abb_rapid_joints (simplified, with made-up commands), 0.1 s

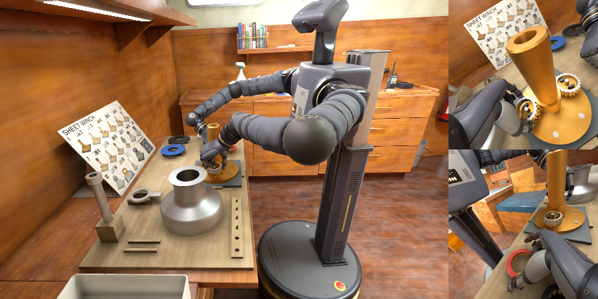R joints 76 40 -97 79 141 -88 -46, 396 -147 46, -77 -5 -64, -7 100 1, 65, tips 15 -8 124, 15 101 125, 7 44 74, -10 40 66, -21 39 60. L joints 95 54 -106 129 51 -55 80, 466 114 84, -5 -20 -98, -97 22 0, 33, tips 15 -13 124, 15 -78 125, 7 -45 63, -10 -43 56, -22 -42 51. Torso joints 643. Base. Camera 454 867 510, -4 -90 -43, -100 6 -4
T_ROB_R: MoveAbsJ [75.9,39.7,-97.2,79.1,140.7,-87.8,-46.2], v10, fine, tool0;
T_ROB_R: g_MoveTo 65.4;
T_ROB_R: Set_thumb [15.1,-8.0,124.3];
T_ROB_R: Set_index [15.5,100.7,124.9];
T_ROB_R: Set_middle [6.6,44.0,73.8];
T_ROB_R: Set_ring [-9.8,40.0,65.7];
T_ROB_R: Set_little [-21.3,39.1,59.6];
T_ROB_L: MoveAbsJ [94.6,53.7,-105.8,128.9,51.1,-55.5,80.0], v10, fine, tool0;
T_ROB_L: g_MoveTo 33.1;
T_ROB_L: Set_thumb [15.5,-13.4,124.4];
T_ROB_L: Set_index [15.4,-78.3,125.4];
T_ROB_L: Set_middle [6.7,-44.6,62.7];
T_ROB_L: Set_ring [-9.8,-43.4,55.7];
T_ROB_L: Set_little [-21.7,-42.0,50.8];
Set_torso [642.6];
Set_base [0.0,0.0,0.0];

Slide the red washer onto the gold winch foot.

T_ROB_R: MoveAbsJ [75.5,39.0,-97.4,77.7,140.1,-88.4,-46.9], v60, fine, tool0;
T_ROB_R: g_MoveTo 56.8;
T_ROB_R: Set_thumb [15.1,-3.2,124.2];
T_ROB_R: Set_index [15.5,93.1,124.9];
T_ROB_R: Set_middle [6.6,43.7,73.1];
T_ROB_R: Set_ring [-9.8,40.0,65.3];
T_ROB_R: Set_little [-20.8,39.1,59.1];
T_ROB_L: MoveAbsJ [94.6,53.4,-105.9,129.0,50.9,-55.9,80.1], v20, fine, tool0;
T_ROB_L: g_MoveTo 18.1;
T_ROB_L: Set_thumb [16.5,-27.3,123.0];
T_ROB_L: Set_index [16.0,-64.2,123.5];
T_ROB_L: Set_middle [6.7,-44.6,62.6];
T_ROB_L: Set_ring [-9.9,-43.6,55.5];
T_ROB_L: Set_little [-21.4,-41.9,50.8];
